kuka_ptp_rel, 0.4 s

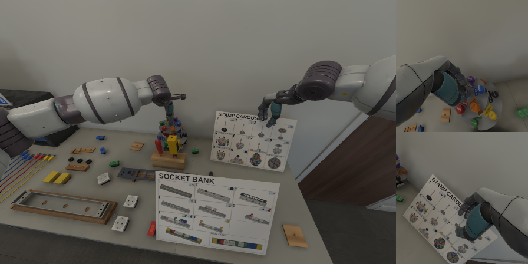R joints 142 67 -123 118 -111 55 -127, 686 -317 1088, -1 0 -100, 100 8 -1, 35, tips 21 30 153, 34 86 155, 9 86 155. L joints 103 43 -85 101 48 -78 72, 810 161 1012, 0 2 -100, -98 -19 -1, 20, tips 22 -39 153, 34 -76 154, 9 -82 154. Torso joints 487. Base. Head 0 42. Camera 195 0 1458, 74 0 -67, 0 -100 0

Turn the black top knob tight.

R: GRIP(35.4)
L: PTP_REL {A1 -0.80, A2 2.86, A3 1.08, A4 -0.82, A5 6.64, A6 11.09, A7 -18.86}
L: GRIP(5.0)
